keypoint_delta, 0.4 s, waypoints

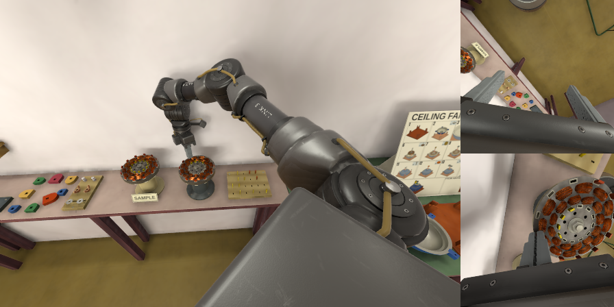R -179 532 559, 7 99 -10, 55 -12 -82, 2. L -554 194 109, 0 100 0, -69 0 -72, 110. Base. Head -46 43. Camera 692, 0 68 73, 100 0 0

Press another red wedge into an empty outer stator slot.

R500498501491501511508498487 L500500500 B500500500
